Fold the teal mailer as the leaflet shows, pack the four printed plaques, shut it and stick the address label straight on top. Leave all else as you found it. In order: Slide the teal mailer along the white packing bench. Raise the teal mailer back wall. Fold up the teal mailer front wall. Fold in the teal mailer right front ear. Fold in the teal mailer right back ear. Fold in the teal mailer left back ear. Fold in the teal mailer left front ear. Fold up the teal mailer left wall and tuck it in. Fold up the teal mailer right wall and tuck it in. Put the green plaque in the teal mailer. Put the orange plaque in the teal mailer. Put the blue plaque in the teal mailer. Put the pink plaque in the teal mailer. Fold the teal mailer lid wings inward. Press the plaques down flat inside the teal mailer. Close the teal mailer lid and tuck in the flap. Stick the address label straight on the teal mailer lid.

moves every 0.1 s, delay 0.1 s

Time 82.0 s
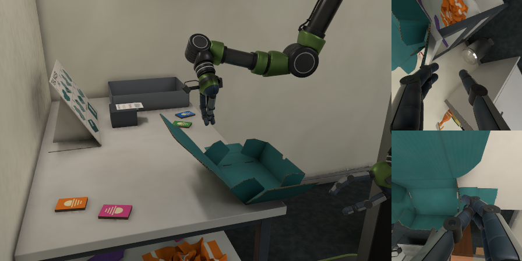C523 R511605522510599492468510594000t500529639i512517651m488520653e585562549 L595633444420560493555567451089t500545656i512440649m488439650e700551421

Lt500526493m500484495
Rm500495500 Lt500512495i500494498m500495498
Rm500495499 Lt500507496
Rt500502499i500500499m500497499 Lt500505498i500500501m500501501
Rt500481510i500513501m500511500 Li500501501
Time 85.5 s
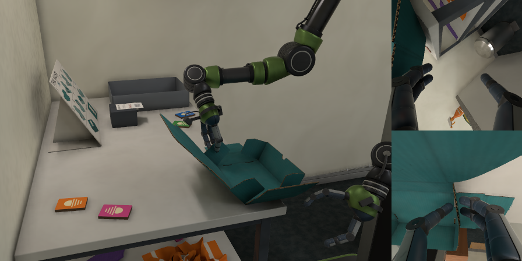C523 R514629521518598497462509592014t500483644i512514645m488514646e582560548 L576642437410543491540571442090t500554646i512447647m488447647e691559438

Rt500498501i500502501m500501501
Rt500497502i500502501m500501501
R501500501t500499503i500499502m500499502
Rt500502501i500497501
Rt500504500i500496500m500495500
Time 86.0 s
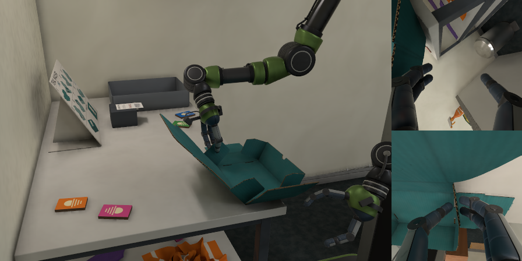C523 R514629522518598497462509592008t500486645i512511647m488511647e582561548 L576642437410543491540571442090t500554646i512447647m488447647e691559438

Rt500505500i500495500m500494500
R501499500i500495500m500494500
Rt500505500i500495500m500496500
Rt500508496i500495497m500493496
Rt500519489i500487492m500485491
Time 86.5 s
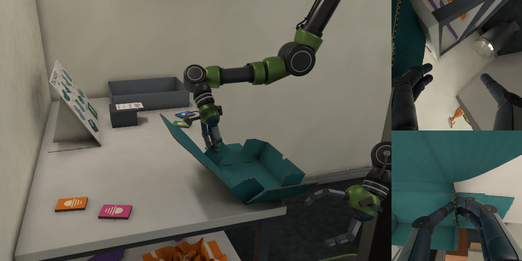C523 R514629522518598497462509592000t500490646i512506647m488506647e582561548 L576642437410543491540571442090t500554646i512447647m488447647e691559438

Rt500528482i500479488m500477487
Rm500477487
Ri500479489
hold
hold
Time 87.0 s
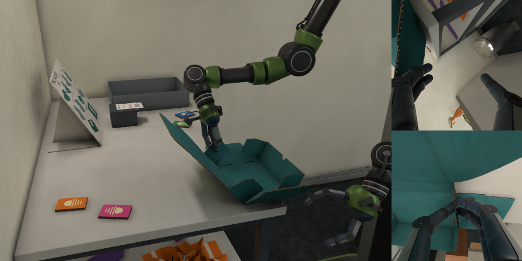C523 R514629522518598498462509592000t500492644i512505645m488506646e582561548 L576642437410543491540571442090t500554646i512447647m488447647e691559438

hold
R501499500499500501500
R502499501499500502500
R506499502498500507500
R511499503496500513500
R515500503495502519500
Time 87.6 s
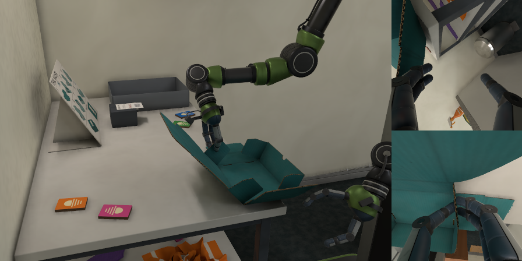C523 R515629522511599495461508592000t500492644i512505646m488506646e588563549 L576642437410543491540571442090t500554646i512447647m488447647e691559438

R517500503496504522500
R515501501499508520500
R512501498501511515500
R507501498501509509500 L500500500
hold
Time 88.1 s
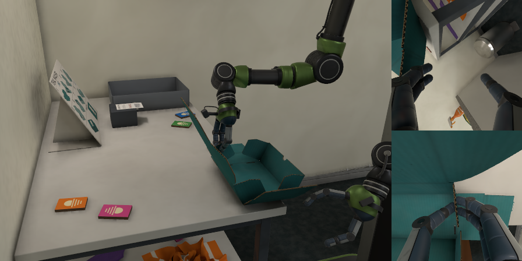C523 R520629522485599495470501595000t500492644i512505646m488506646e608568551 L576642437410543491540571442090t500554646i512447647m488447647e690560438

R501500500500502502500
hold
R501499500
hold
L500497503502499501500
L497492509507496501500
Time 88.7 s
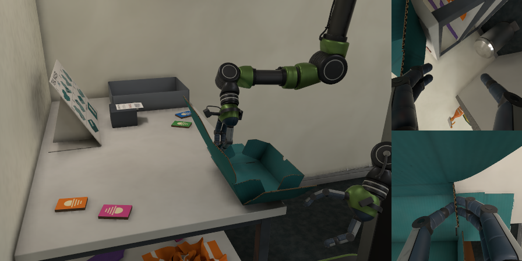C523 R520629522483598495472500596000t500492644i512505646m488506646e610568551 L576642438410543491540571442090t500554646i512447647m488447647e690560438

L494485516513492500500
L491479523519489500500
L491477528524487498500
L493479528529488496500
L495481526532489493500
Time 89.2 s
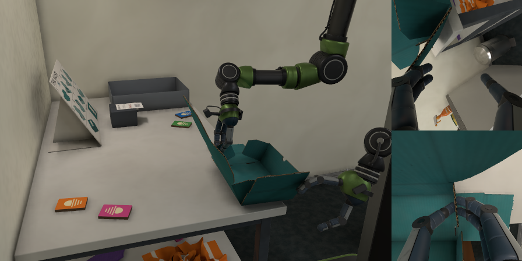C523 R520629522483598495472500596000t500492644i512505646m488506646e610568551 L573635447413548489548583471090t500554646i512447647m488447647e689560434

L497484524535490490500i500500499
L498486522537492489500
L498487522538493488500
L498487522537492490500
R502500500500501502500 L498488525534491494500
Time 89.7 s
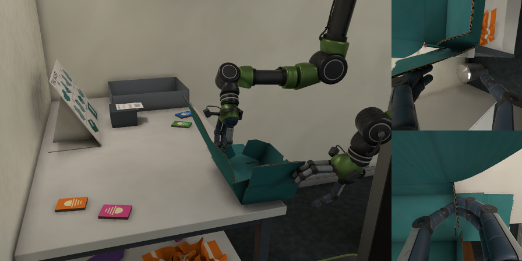C523 R520629522483598495472500596000t500492644i512506646m488506646e610568551 L572629457422562507562575523090t500554646i512448646m488447647e688561444

R506502500499504506500 L498490526529489499500
R512504499498509513500 L498492527522488505500i500499500
R518508499497514520500 L498494525514488507500
R520511498496518525500 L498495520508491506500
R519514497496520525500 L497496513i500499500
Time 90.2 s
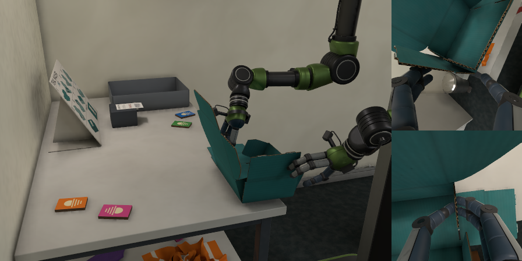C523 R524631521463593496486498599000t500492644i512506646m488506646e627568553 L571626468418556513553565554090t500554646i512447646m488447647e689560442

R515516498497518520500 L496498508501499502500
R509516498498513513500t500525485i500479488m500476487 L494499505498502501500
R505515500 L491500504495504501500
R502514500499503502500t500526484m500477488 L487499503494505501500
R502514501 L483499502494504502500
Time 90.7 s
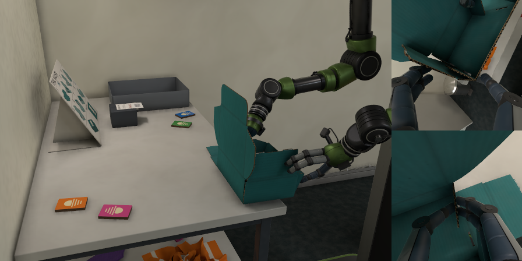C523 R527633520445583502504500600000t500492644i512505645m488506646e639566557 L568625470417554513552568551091t500555646i512446646m488447647e687561440

L483499500495503502500
L487500500t500499500
hold
Li500501501
L497500501
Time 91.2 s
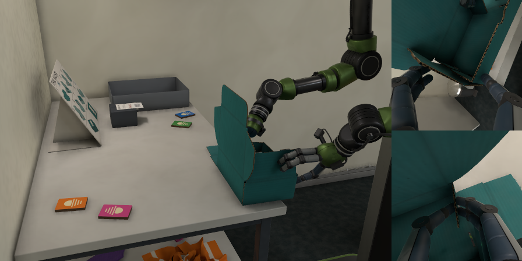C523 R527633520444583502504501600000t500492643i512505645m488506646e640566557 L565625470416553512552571547091t500555646i512446647m488447647e684562440

Lt500498500
Lt500499500
L493499502495505499500t500496500i500503500m500502500
L489499503489511498500t500494500i500505500m500504500
L487499505485516496500
L487499507483518494500t500493500i500506500m500504500
L490499506487514495500m500504500
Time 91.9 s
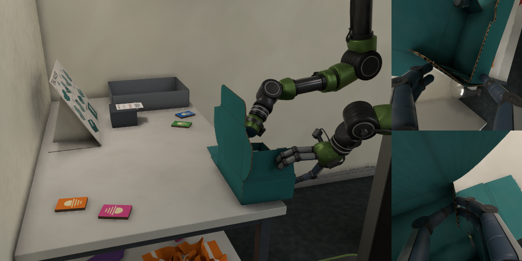C523 R527633520444583502504501600000t500492643i512505645m488506646e640566557 L562625471419557516559574531084t500551645i512449646m488450647e678564441

Lt500497500i500503500m500502500
Lt500499501
Li500501501m500499500
L498500501499501499500t500499500m500498500
Lt500499500i500500501
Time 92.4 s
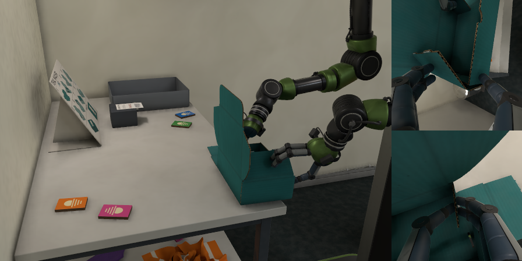C523 R527633520444583502504501600000t500492643i512505645m488506646e640566557 L561624472423561519564575519082t500551646i512450647m488452647e676565441

hold
Li500501500
L496502502498503497500
L493504504495508491500m500499500
L489507505492514485500i500501500
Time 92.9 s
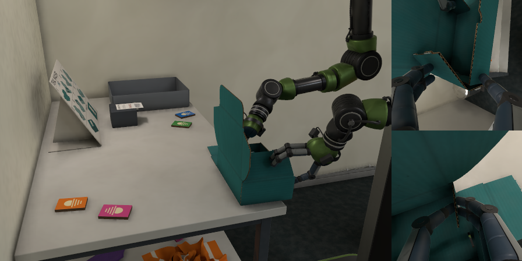C523 R527633520444583502504501600000t500492643i512505645m488506646e640566557 L561625472425563519566574517084t500551646i512449647m488451647e673566442

L486510507489518478500
L485513507487520475500
L487516505488519476500
L492516503490517480500t500499500
L499513501492515485500t500499500i500501500
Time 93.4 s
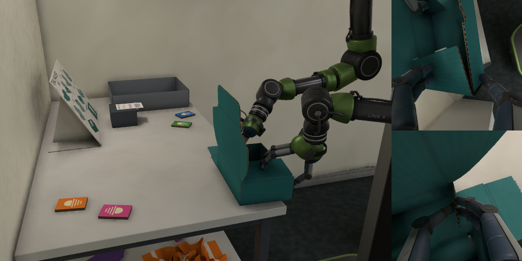C523 R527633520444583502504501600000t500492643i512505645m488506646e640566557 L557629475452584524585552488086t500552645i512449647m488447646e651569446

L504508499491515490500
L507504496489518493500
L504503494489519495500
L495502493491515497500
L487503495495508498500
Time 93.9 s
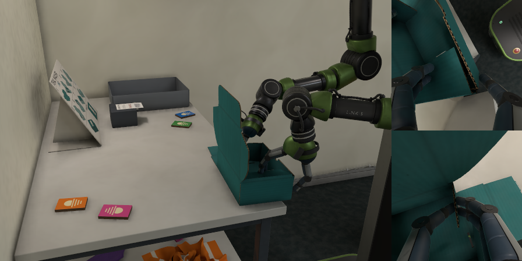C523 R527633520444583502504501600000t500492643i512505645m488506646e640566557 L558632473468592521583538461087t500551645i512450647m488444646e644568448

L483503497499500497500
L482502498501495497500
hold
hold
hold
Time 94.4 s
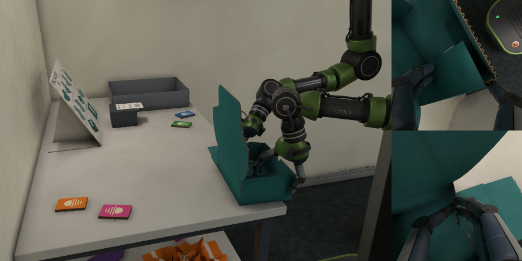C523 R527633520444583502504501600000t500492643i512505645m488506646e640566557 L553632472470593520584536459089t500555645i512450647m488447646e638568449

hold
L497501500494507501500t500492501i500502500m500504500
L497501500487515502500t500489500i500505500m500505500
L496501499480526502500t500490500i500504500
L495501498477533502500t500493500i500504500m500506501
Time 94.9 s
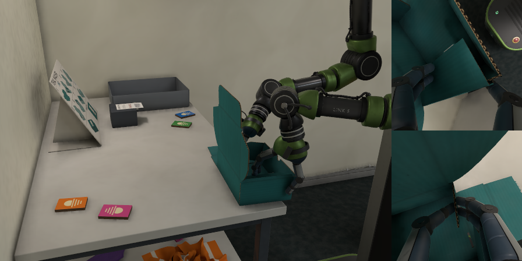C523 R527633520444583502504501600000t500492643i512505645m488506646e640566557 L553632472470594515579533448080t500548645i512453647m488449646e638568450

L493502497476539501500t500495500i500505500m500509500
L493503497477541499500t500496500i500506500m500509500
L493504496480538497500t500496500i500506500m500508500
L496503497487525497500t500495500i500507500m500507500
L498502498493512498500t500495500i500507500m500506500
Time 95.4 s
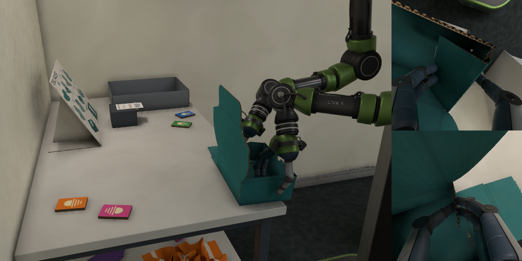C523 R527633520444583502504501600000t500492643i512505645m488506646e640566557 L550633471474597500536510407065t500540645i512456647m488459646e636567453

Lt500495500i500508500m500505500
Lt500496500i500508500m500505500
Lt500496500i500509500m500505500
R499500500500500500500 L499500500t500496499i500509499m500505499
Lt500496499i500509499m500505499
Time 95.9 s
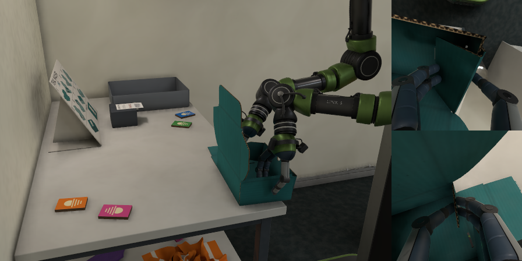C523 R527633520444583502504501600000t500492643i512505645m488506646e640566557 L550633470475597498531506405053t500533645i512461647m488465646e636567453

Lt500497499i500508499m500505500
Lt500497500i500507499m500504500
Lt500497500i500507499m500504500
Lt500497500i500507500
R501504500 L501501499499501500500i500507500m500504500
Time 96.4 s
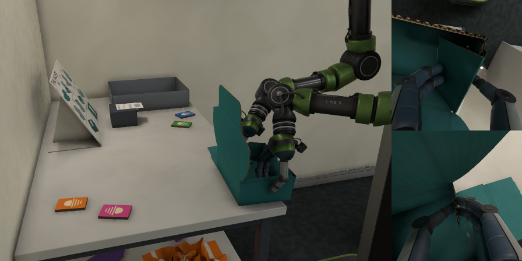C523 R526633520444583502504501600000t500492644i512505645m488506646e640566557 L549633470475597498531506405043t500529644i512467646m488470646e636567453

R502511500500500499500 L501502498497506499500t500497500
R503516500500500498500 L501503498496509498500i500507499m500503500
R504517500 L500503498496509498500t500497500i500507499m500503500
L500503498497506499500i500508499
R503516501 L500503498498504499500
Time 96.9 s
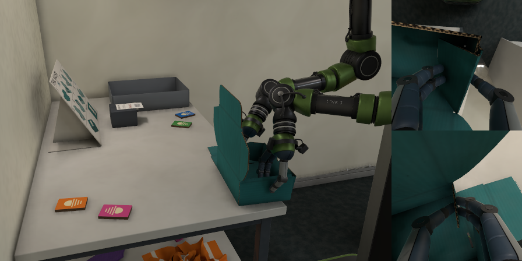C523 R527633520444583502504501600000t500492643i512505645m488506646e639566557 L550633470476597496523502403039t500526645i512468647m488472646e636567453

Li500507499
L500503499
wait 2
L500503498
L500504497
hold
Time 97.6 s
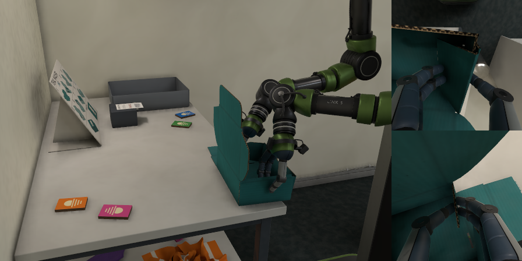C523 R526633520444583502504501600000t500492643i512505645m488506646e639566557 L549633470476597496521501402038t500526645i512468647m488473646e636567453

L500505496
L500505495
L500506495
L500506494
L500506494
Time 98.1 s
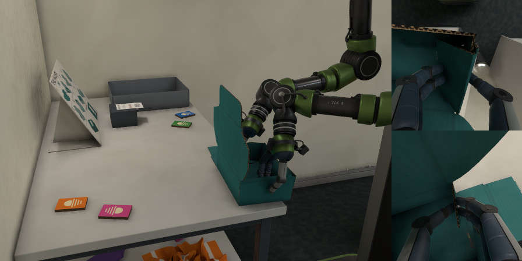C523 R526633520444583502504501600000t500492643i512505645m488506646e639566557 L549633469476597497520502402039t500525645i512466647m488471646e637567453

hold
L500506495498500499500
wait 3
R498501499500500500500 L498501499500500500500
hold
hold
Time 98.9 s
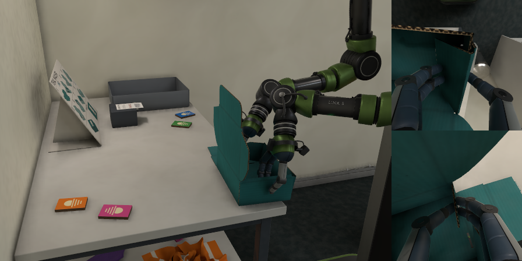C523 R526633520444583502504501600000t500492643i512505645m488506646e640567557 L549633469476597497519502402039t500525645i512466647m488471646e637568453

hold
hold
L502501499
L502502499
L503505497498500499500
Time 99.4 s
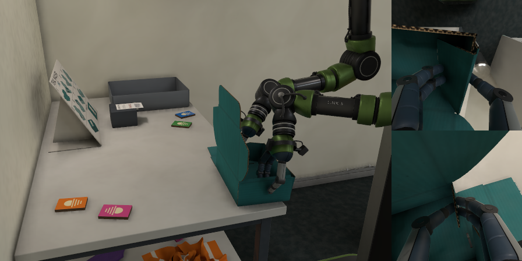C523 R526633520444583502504501600000t500492643i512505645m488506646e639567557 L549633469476597497520502402038t500525645i512468647m488472646e637567453

L503507496497500499500
L503507496
hold
hold
hold
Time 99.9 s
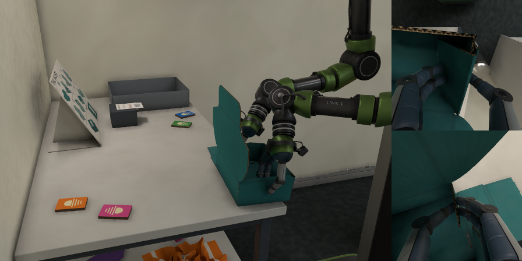C523 R526633520444583501504501600000t500492643i512505645m488506646e639566557 L549634469476597496520501402037t500525645i512468646m488472646e636567453

hold
hold
R500500499 L500500499500500500500
hold
hold
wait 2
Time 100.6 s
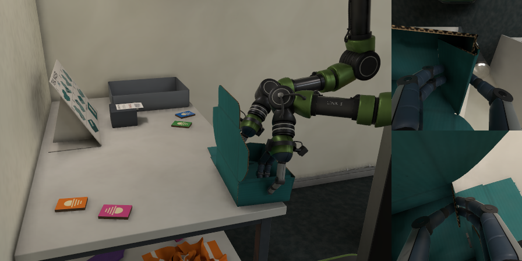C523 R526633520444583502504501600000t500492643i512505645m488506646e639567557 L548633469476597496520501402037t500525645i512469646m488473646e637567453

L503503499499500500500
L504505498498500499500
L504506497
hold
L504504498
hold
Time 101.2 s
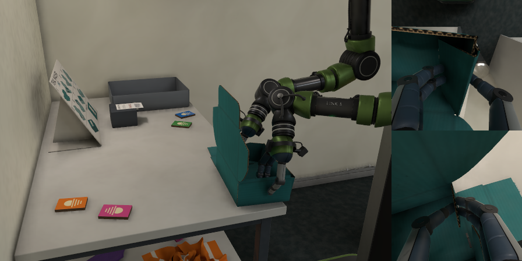C523 R526633520444583502504501600000t500492643i512505645m488506646e639566557 L549634468476597496520500402036t500525645i512469646m488473646e636567453

hold
R501503500
R501505500
R501508500
R501510500
Rm500476486
hold
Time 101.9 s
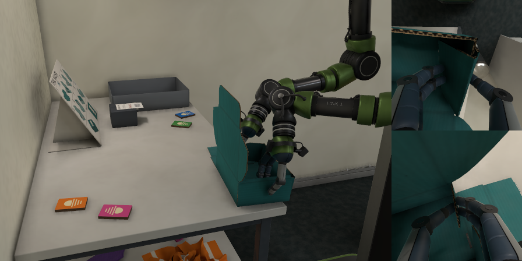C523 R526633520443582501504501600000t500492643i512505645m488506646e639566557 L549634468476597496520500402037t500525645i512469646m488473646e636567453

hold
Li500508500m500510500
Li500511502m500512501
hold
Li500510501
Li500510499
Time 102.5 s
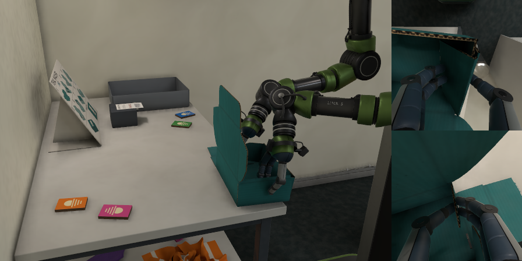C523 R526633520443582501504501600000t500492643i512505645m488506646e639567557 L549634469476597496520501402035t500525645i512471649m488476649e636567453

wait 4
L502500496500497499500t500499500i500505499m500504499
L503496496502494500500t500499500i500501500m500501500
L503494497505486500500t500502500i500499500m500499500
L503494499509478501500t500504500i500498500m500498500
L502495501513471502500t500505500i500497499m500498499
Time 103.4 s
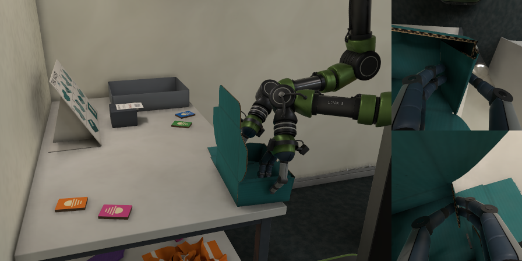C523 R526633520443582501504501600000t500492643i512505645m488506646e639567557 L550632468476597498529505404038t500526645i512470650m488473649e636567452

L503498502515467502500t500508500i500493498m500491498
L502499502515469502500t500509500i500493498m500489497
L502500502512474501500t500506500i500496498m500491497
L501500501508484500500i500499499
L500500501504492500500
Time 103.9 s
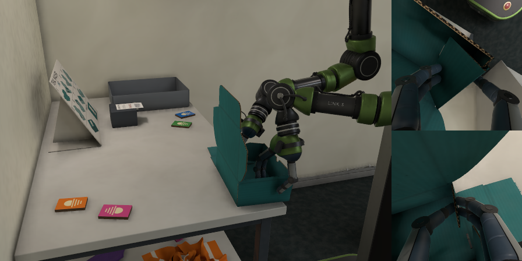C523 R526633520443582502504501600000t500492643i512505645m488506646e639567557 L551631469472596506565523428057t500536645i512463647m488460646e636567451

Lt500500501i500501500m500501499
Lm500503500
Lm500504500
Lm500504500
Lm500505500
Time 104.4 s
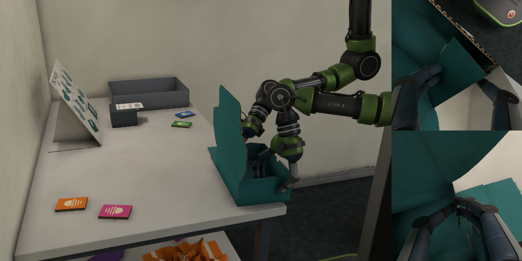C523 R526633520443582502504501600000t500492643i512505645m488506646e639567557 L551631470472596507568525431057t500537646i512464647m488460646e636567451

hold
L499501499m500506501
hold
Lm500506501
L499501500m500505500
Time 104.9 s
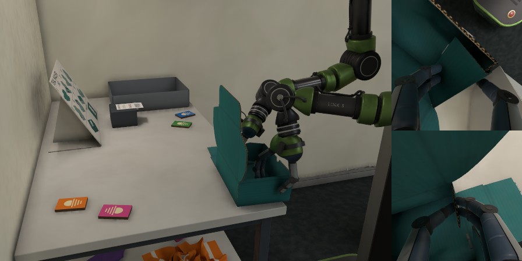C523 R526633520443582502504501600000t500492643i512505645m488506646e639567557 L551631469472596507568525431056t500537646i512464647m488463647e636567451

hold
Lm500505500
Lm500505500
R500511501 L500501499504496500500t500508500i500492500m500495500
R500513501 L501502499512488499500t500517500i500484500m500484500
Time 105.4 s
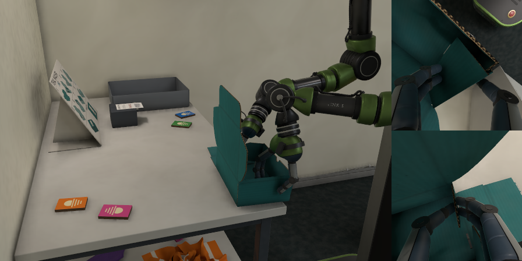C523 R526633520443582502504501600000t500492643i512505645m488506646e639567557 L551631470472596507568525431055t500537646i512464647m488465647e636567451

R500514501 L506503499516484499500i500484500m500480499
R500515501 L513503501516486500500m500483498
L518502504513488501500
L520501507512487502500m500498500
L513501510512482502500m500503501
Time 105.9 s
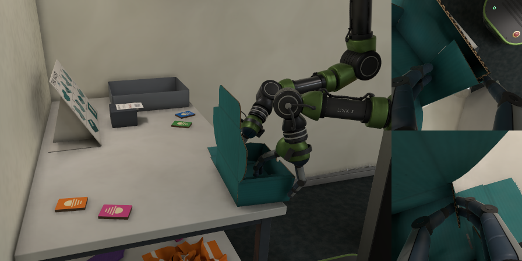C523 R526633520442582502504501600000t500493643i512505645m488506645e639567557 L556632470469593520580537452091t500553646i512447647m488443646e644568448

L501501511512476500500t500501500
L490500510511476499500
L483500506509482499500m500503500
L484501502505489500500
L489501500503495500500t500499500m500501500
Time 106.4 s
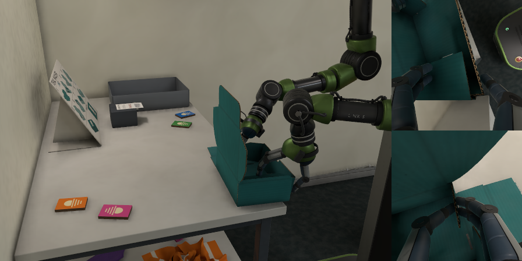C523 R526633520442582501504501600000t500492643i512505645m488506645e639567557 L555632474461589524589543484092t500556646i512447647m488446646e644568447

Lt500492500i500503500m500502500
Lt500487500i500507500m500506500
L497501501t500485500i500509500m500508501
Lt500493501i500503500m500506501
Lt500494500i500503500m500508500
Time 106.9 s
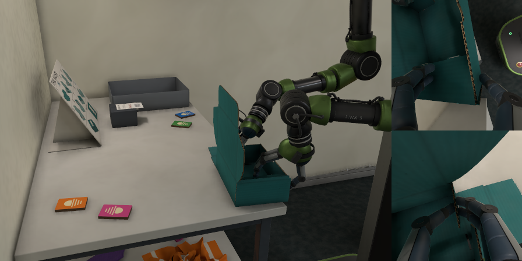C523 R526633520442582502504501600000t500493643i512505645m488506645e639567557 L554632474460589524589543487080t500549645i512454647m488449647e644568447

Lt500496500m500506500
L496502502498499497500t500497500i500500499m500504500
L494505505495497492500t500498500i500499500
L492506508493492489500t500499500i500498500m500502500
L491507509492486488500i500498500
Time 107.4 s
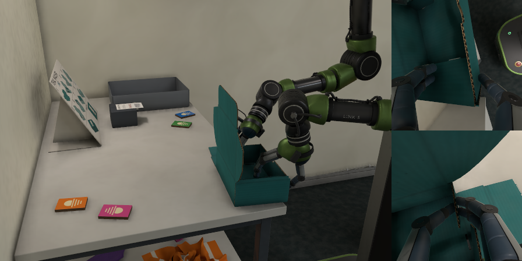C523 R526633520442582502504501600000t500493643i512505645m488506645e639567557 L553632475464591521591539488079t500549645i512454647m488451646e639568449

L492507509492480489500
L494506508493475491500
L495506507494471492500t500498500i500499500
L496505506494470493500m500501500
L497505505494470493500
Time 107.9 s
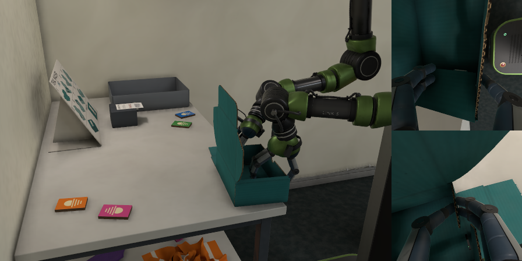C523 R526633520442582502504501600000t500492643i512505645m488506645e639567557 L551635478474596500595526516081t500551645i512453647m488451646e630566452

L499504504494470493500
L500504504495471494500
L500504503497473495500i500499500
L500503502498479496500
L500502500499487498500
